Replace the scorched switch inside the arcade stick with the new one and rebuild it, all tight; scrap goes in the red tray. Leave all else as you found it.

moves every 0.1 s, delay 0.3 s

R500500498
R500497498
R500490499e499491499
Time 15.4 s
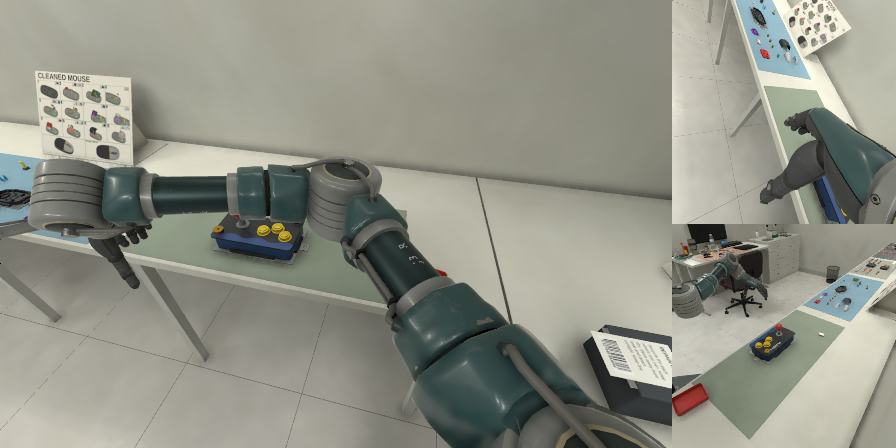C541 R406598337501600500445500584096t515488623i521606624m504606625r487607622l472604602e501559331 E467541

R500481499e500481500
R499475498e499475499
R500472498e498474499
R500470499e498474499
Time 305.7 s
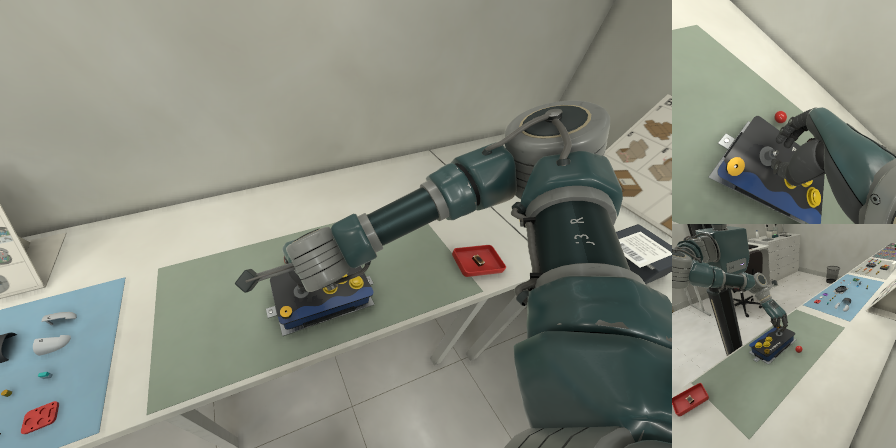C545 R480628333501600499462501593024t515528624i524567625m506567625r490541561l478540555e564547325 E480546

R487508533501486500500
R486512537501483500500r500500502
R486515537500482500500r500501501
R488518533500484500500
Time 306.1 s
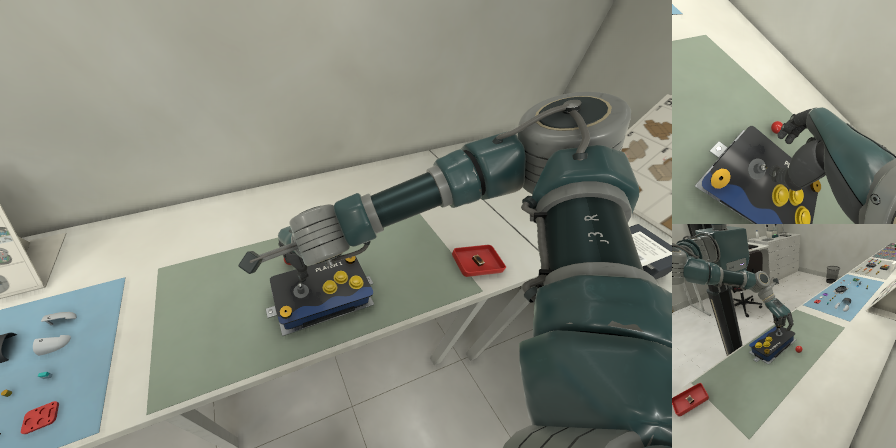C545 R478626341501600499452501588042t514519624i524576625m506575625r490539564l479539559e565545324 E480546

R490520526501487500500
R493520517501491500500e485507505
R495517510500495500500e490506503
R497510505500498501500e493504502
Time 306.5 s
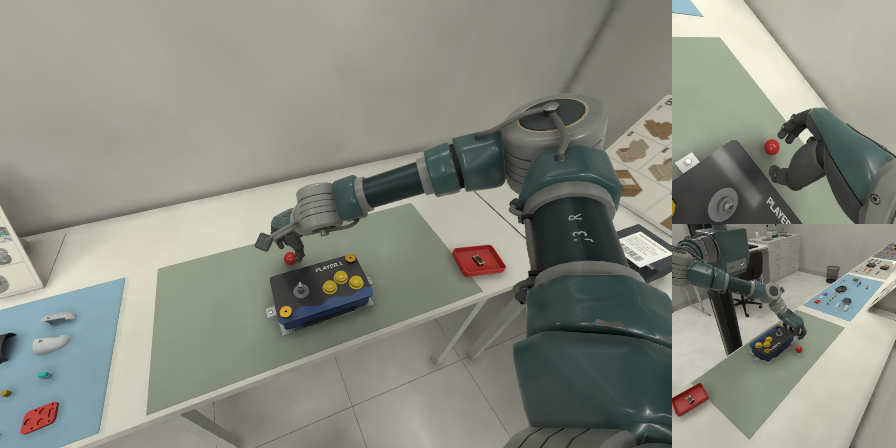C545 R472632355501600499433502574042t514518624i524576625m506576625r490540566l479539560e561546326 E480546

Re497503501
hold
hold
R499506498
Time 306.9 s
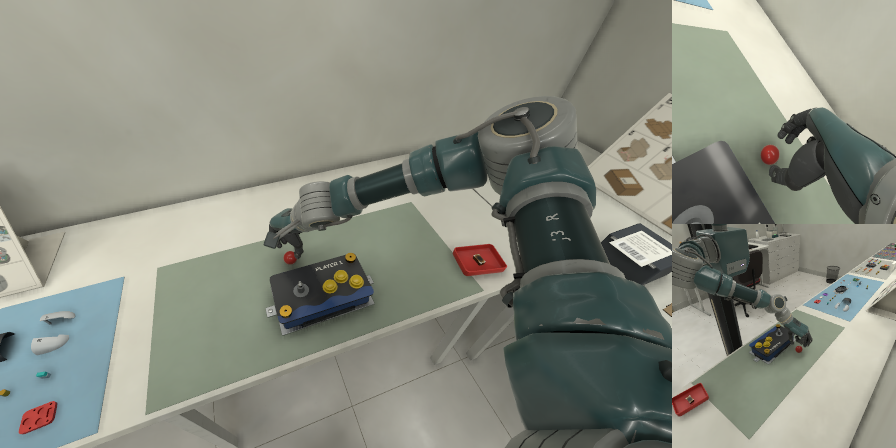C545 R470638361501600499426501568042t514518624i524576625m506576625r490540566l479539560e557547327 E480546

R499513498
R499517498
R500515499
R500512499
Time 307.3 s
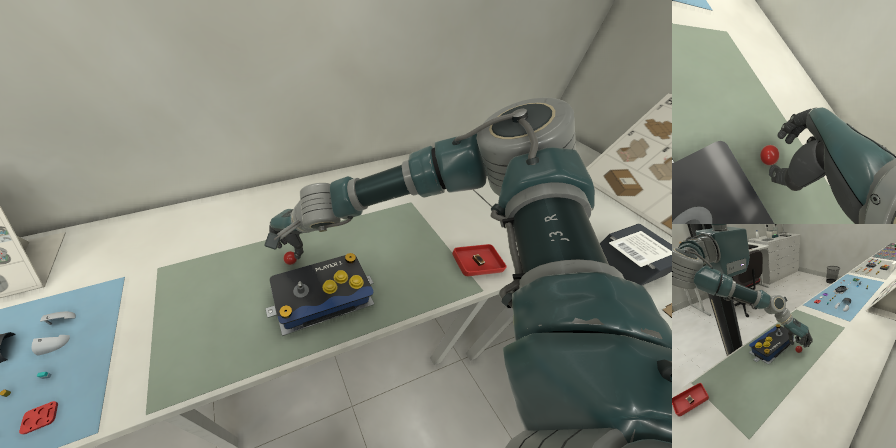C545 R470639361501600500426501568042t514518624i524576625m506576625r490540566l479539560e557548327 E480546

R500508498t501502500i500497500m500498500
R499504498t501504500i500495500m500496500
Rt500504500i500495500
Rt500504500i500495500m500496500
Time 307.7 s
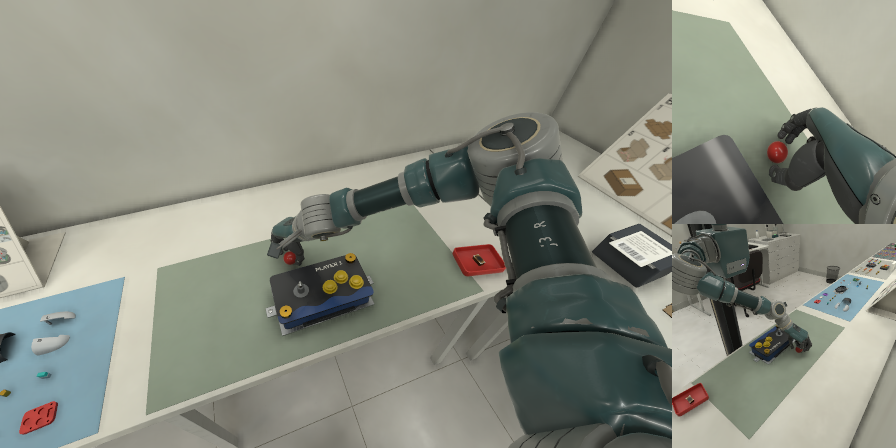C545 R470646361501600500426501568042t514518624i524576625m506575625r490540566l479539560e556553327 E480546

R500500499t500503500i500495500m500496500
Rt500503500i500495500m500496500
Rt500499500i500499500m500496500
Ri500501500m500496500
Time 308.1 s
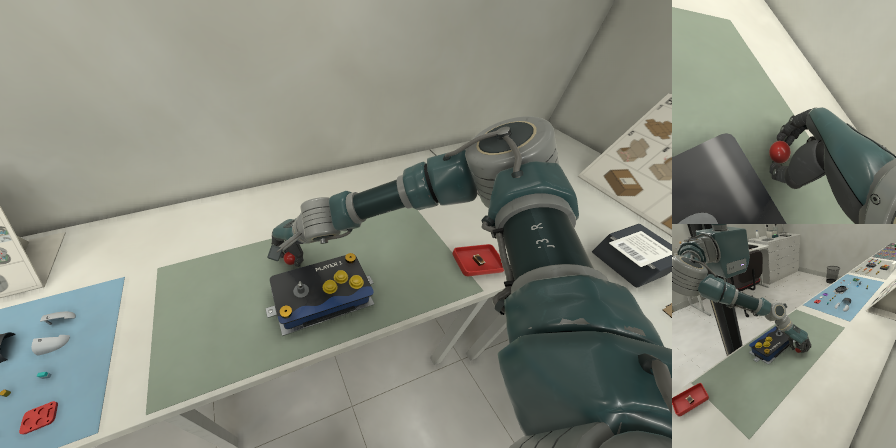C545 R470647361501600500426501568033t515522624i524570625m506571625r490540566l479539560e555554328 E480546

Rt500501500i500498500m500501500
Rt501508499i499496499m500500499l500500499
Rt501510498i499495499m500498499r500500497l500500497
R499499499t500507499l501500497
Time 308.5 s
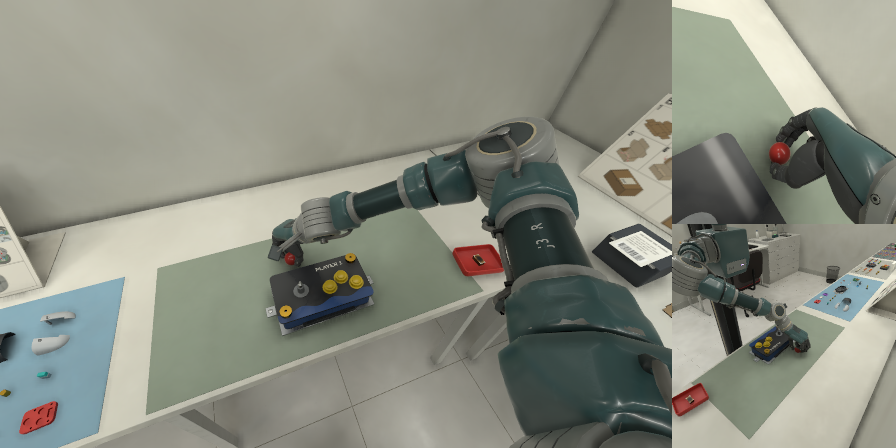C545 R470647361501600500426501568031t515522624i524568626m506567625r490540566l479539560e555554328 E480546

R499494498t500507499r500500497
R500488498t500508498i499494498m500496499r500500497l501501498
R501478495500499500500t501509498l500500498
R503470491t501510498i500494499r500500497l500500498
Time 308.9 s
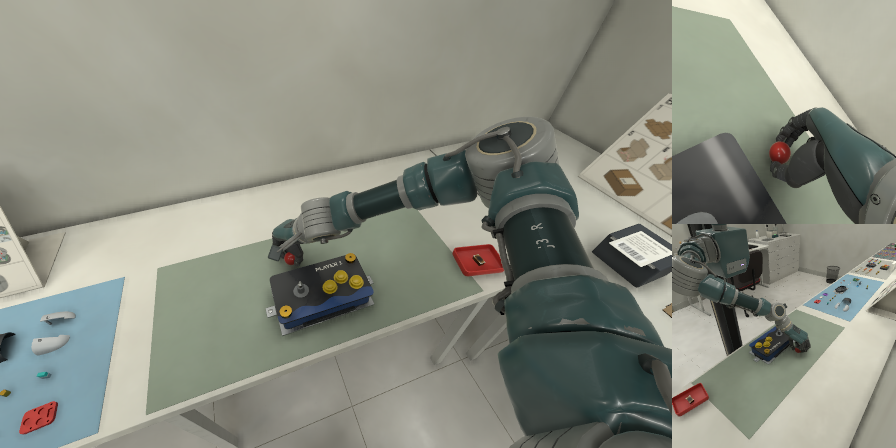C545 R470647361501600500426501568028t515524624i524567626m506567625r490540563l479539557e555554328 E480546

R505464485500498500500r500500497l500500498
R508464478l500501498
R511470471500498499500
R513477466500498499500t502511498i499493498m499496499r499501498l500501498e521486490
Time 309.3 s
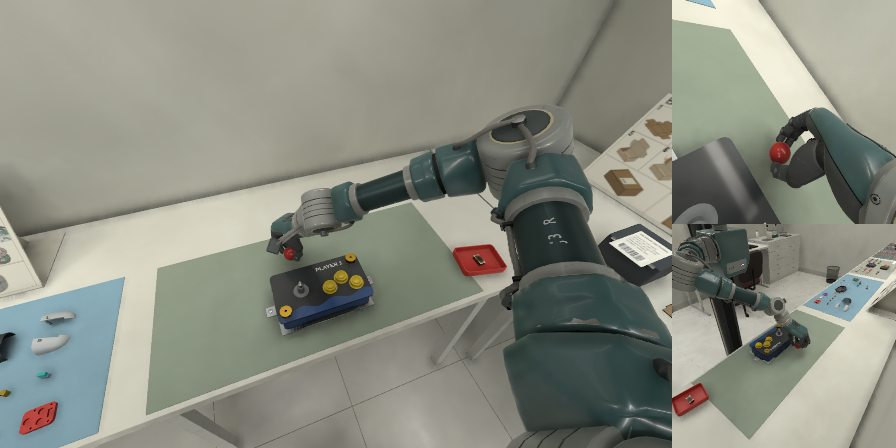C545 R471639360501600500426501567028t514524624i524567625m506567625r491540560l479539555e558548327 E480546

R515484461500498500500t502512498m499495499e523491489
R516489460t502514497i498492498m500494498r500501499
R514495465500499500500r500502499l500501499
R510499473
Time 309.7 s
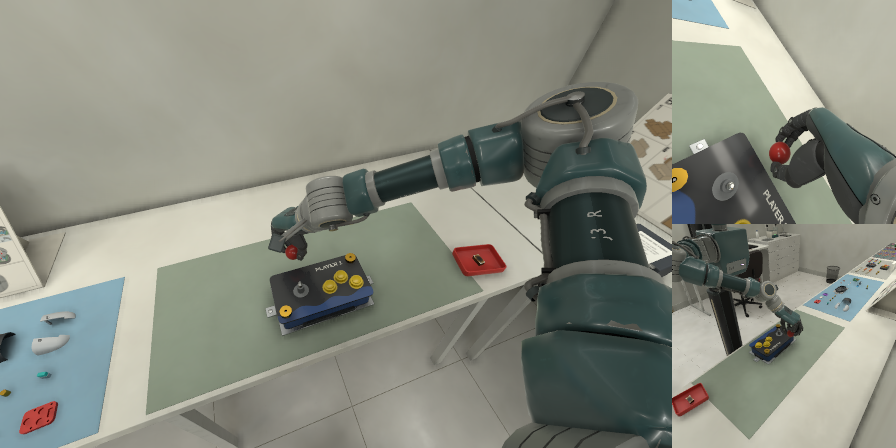C545 R475627349501600500424501565028t515524624i524567626m506567625r490540558l479540552e567541323 E480546

R504501485
R501501494t501510498i499494498m500497499
hold
hold
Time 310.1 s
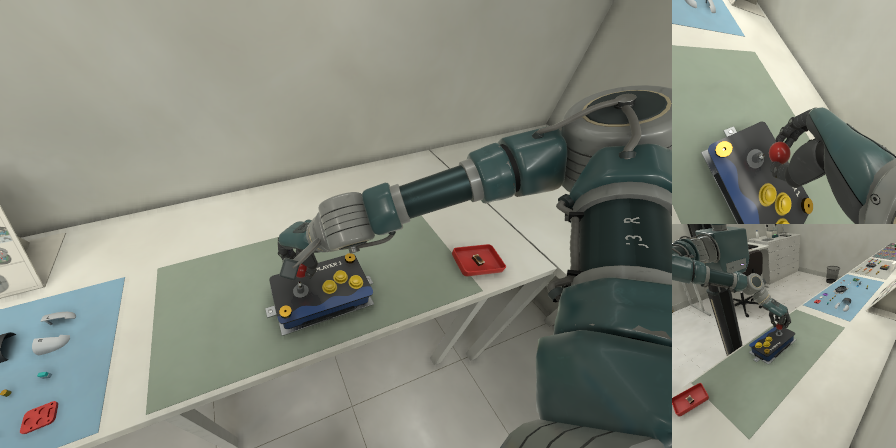C545 R481624336500600500423500564027t515524624i524567626m506566625r490542556l478542551e575541319 E480546

hold
hold
R498500498
R496501497
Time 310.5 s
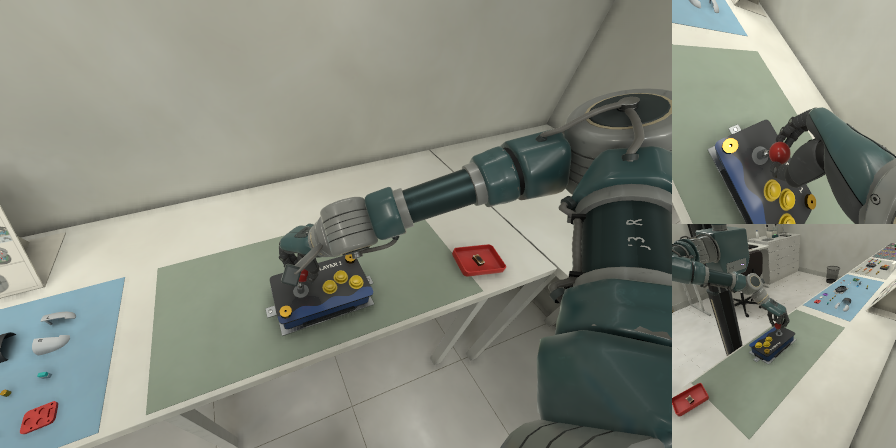C545 R481624334501600500423501564028t515524624i524567625m506566625r490543556l478542551e575542319 E480546

R495502496
R495502496499500500500
R496502496
R498502497
R499502498
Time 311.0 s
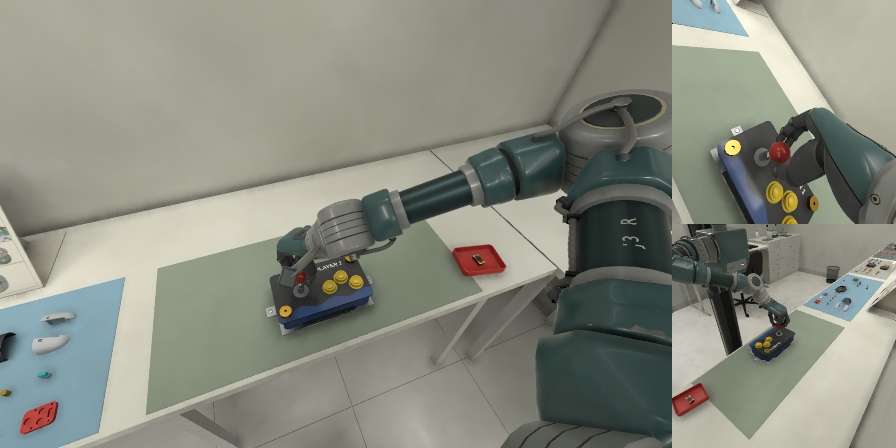C545 R480625334501600500423501564028t515524624i524567625m506567625r490543556l478542551e574542320 E480546

R500502499
R500502499
R500503499
hold
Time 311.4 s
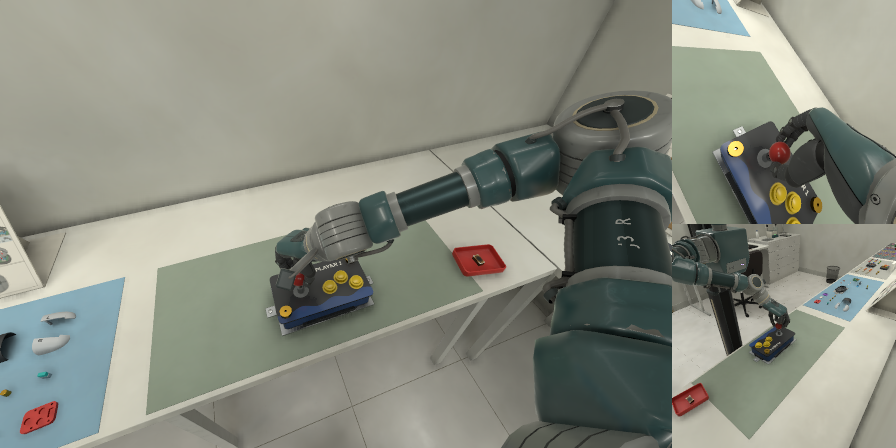C545 R479626333501600499423501564028t515524624i524567625m506567625r490543556l478542551e573543320 E480546

R499502499
R499502498
R499502498
R499500499t501512498i500493499m500495499
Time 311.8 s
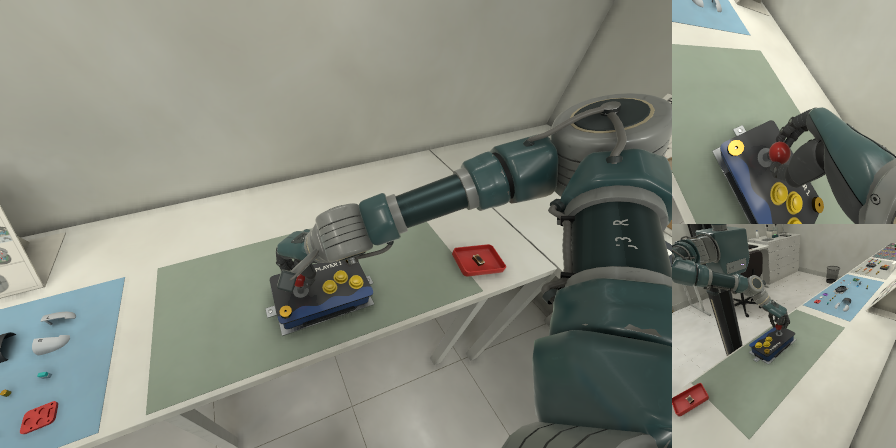C545 R480627333501600499423501564028t515524624i524567625m506567625r490543556l478542551e573543320 E480546

Rt501513497m500495498
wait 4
R500500499500513499500
R500500499500528499500t502521494i498489497m499492497
R500500499501544500500t502523493i497488496m499490496
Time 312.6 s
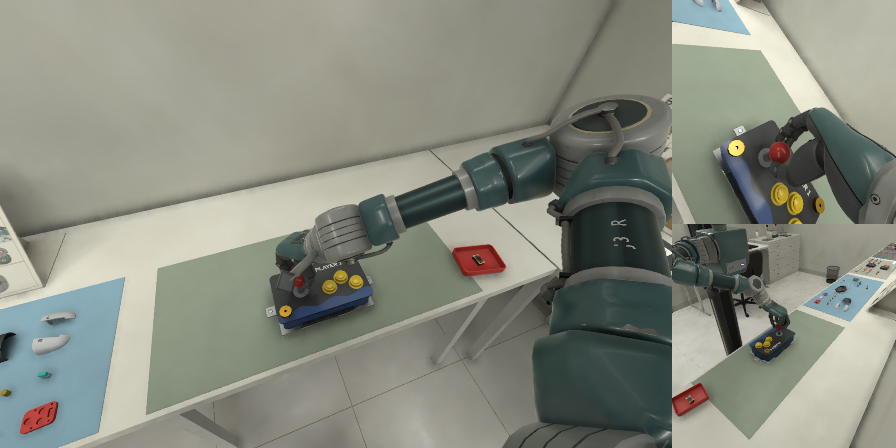C545 R479627333501600499423501564027t515524624i525566626m507566624r490543556l478542551e573544321 E480546

R500500499501555500500t503521494i498489497m499491497e458511517
R500500500501561500500t503523493i498487496m500490497
R500500500500563499500t503526492i498486496m500489496
R501500499500563499500t504528491m500489496e447515510
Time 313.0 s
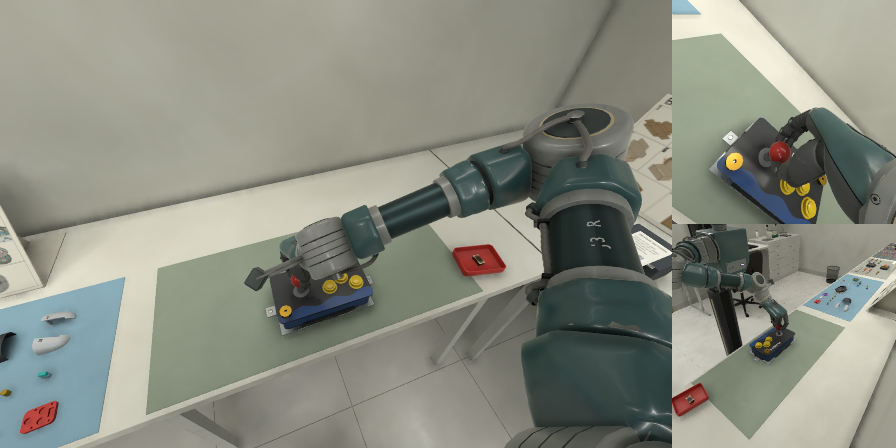C545 R480627333501600499458501591026t514525624i524566626m506566624r490543556l478542551e568547324 E480546

R501500499500562499500
R501500498500562499500
R501500498500562499500i498486495
R501500499500562499500
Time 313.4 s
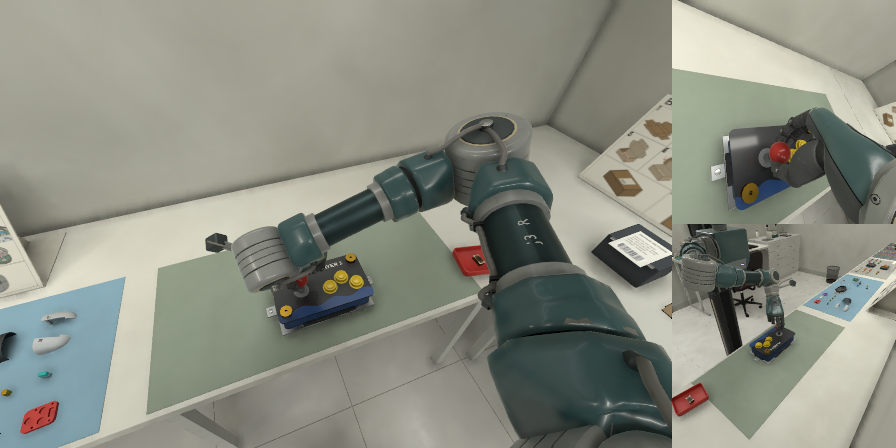C545 R480627333500600499543501590026t514525624i524566626m506566625r490543556l478542551e547553329 E480546

R501500499501562500500
R500500498501562500500
R500500498501562500500
R500500498500562500500e497465502
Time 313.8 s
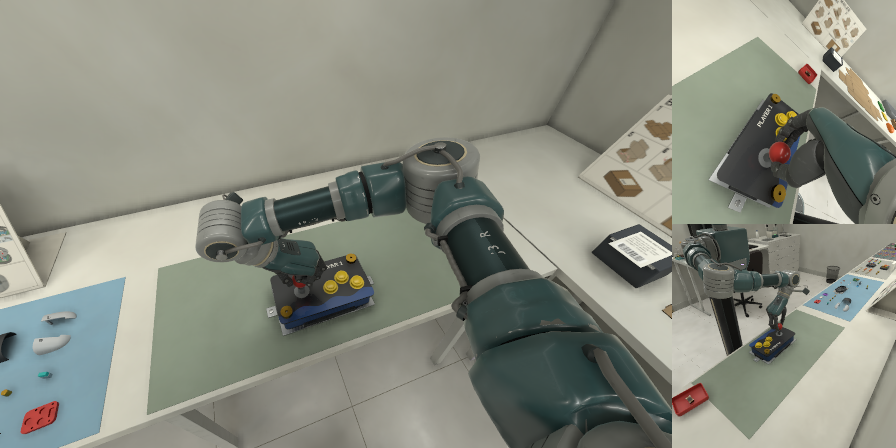C545 R481627333501600499597500524026t514525624i525565625m506565624r490543556l478542551e535561330 E480546

R500500498500562500500
R500499499501563500500
R500500499500563501500t506528490
R500500499500562501500e538492499
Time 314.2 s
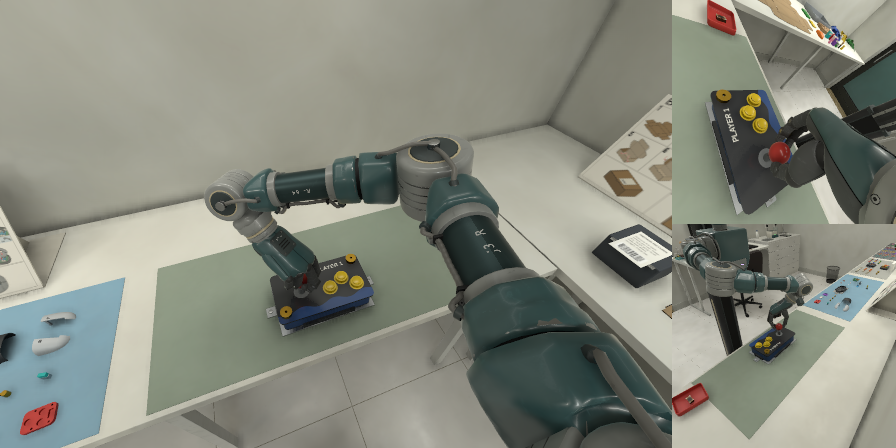C545 R480628333501600500581499441026t514525624i525565625m506565625r490543556l478542551e532560329 E480546

R500500499501562501500
R500500499501562500500
R501500499501562501500
R500500499501562501500
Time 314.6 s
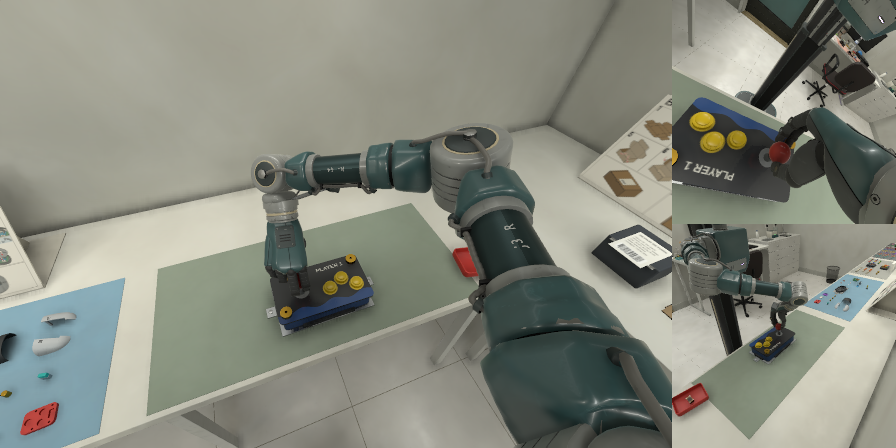C545 R480628332501600500506500400026t514525624i525566625m506565625r490543556l478542551e543556329 E480546

R500500499501561501500e545487484
R500499499501551501500
R500499499501539501500t504521494i497489497m499491497
R499499498501522501500t501507499i499496499m500497499
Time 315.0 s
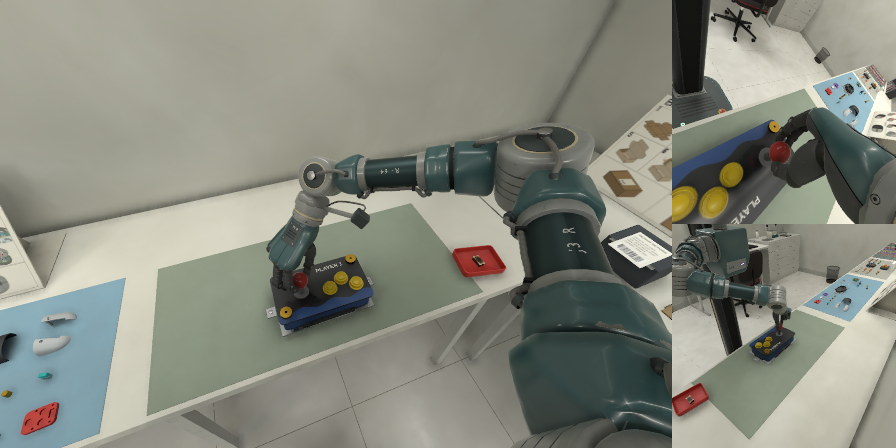C545 R480628333502600500427501432026t514525624i525566625m506566625r490543556l478542551e563554325 E480546

R500499498501506501500t500499500i501500500m500501500
R500500499501488500500t500499500i501501500
R500500499501472500500t500499500i500502500m500502500
R499500499500456499500t500498500i500502500m500502500
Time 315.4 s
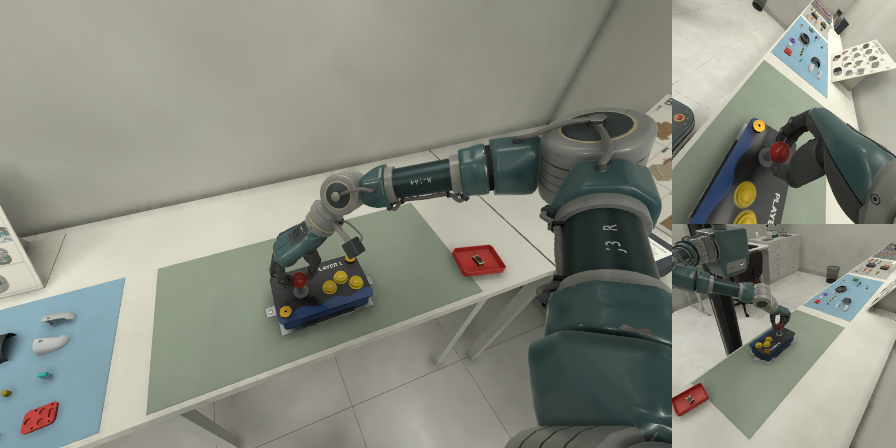C545 R479628333501600500404501472027t514524624i525567625m506566625r490543556l478542551e572547321 E480546

R500500498500445499500t500495500i499505500m500505500r500499501l500499501
R499500498500439500500t500497500m500505500r500497503
R499499498500438500500r500498506l501498505
R499499498499438499500i499501500m500501500l501499504
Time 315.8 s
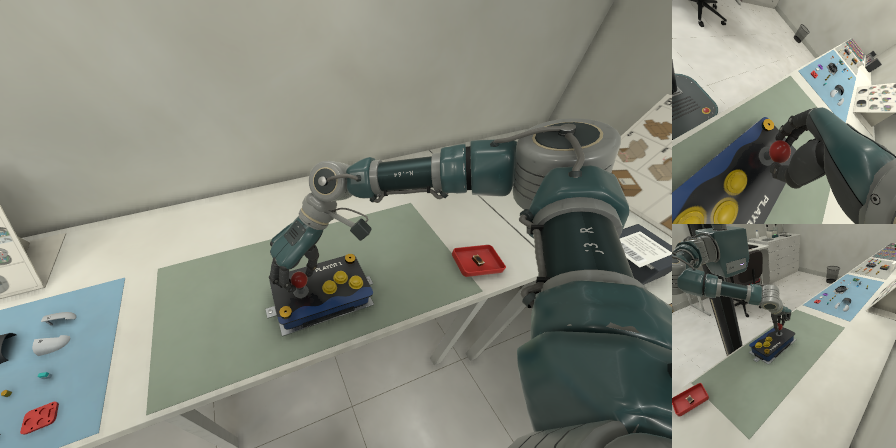C545 R479628333501600500426501433033t514522624i525570626m506570625r490543556l478542551e567552324 E480546

R500499499500438499500r500500503e446497507
R500500499500437499500r500500502l501499503
R500499499501437499500r500500502
R500499499501438499500r500500502l500499502e465490499
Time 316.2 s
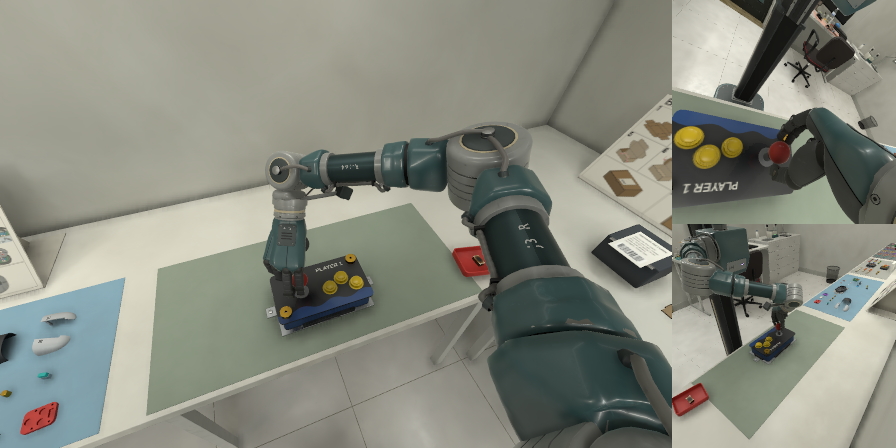C545 R480628333500600499504499400039t514520624i524574626m506574625r490540562l479540555e548555329 E480546

R500499499501438500500r500500502l500500502e471477497
R500499500501438499500r500500502
R500499499501438499500
R501500499500438499500e496482497
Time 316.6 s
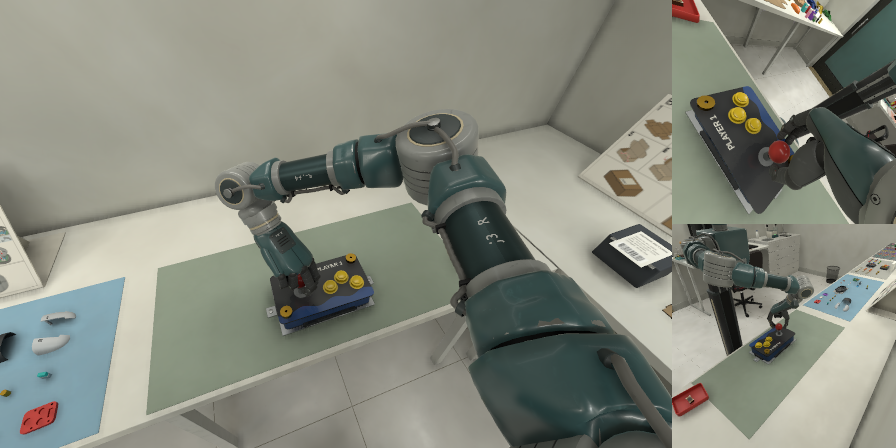C545 R480627333500600499580499439039t514520624i524574626m506574625r490540564l479539558e531552330 E480546

R500499499500438500500
R500499499500438500500
R500499499500439500500e524488500
R500500499500439499500
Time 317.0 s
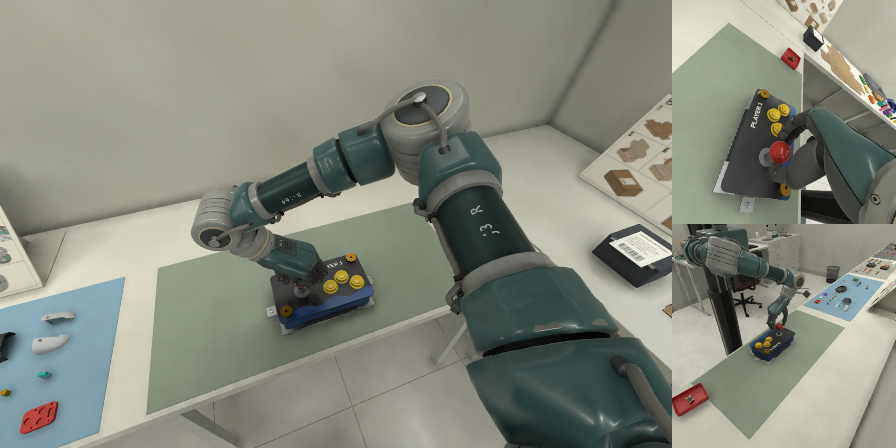C545 R480627333501600499597499523039t514520624i524574626m506574625r490540566l479539559e526543328 E480546

R499500499500439500500
R499500498500438500500
R500499498500438500500e561504493
R500499499500439500500
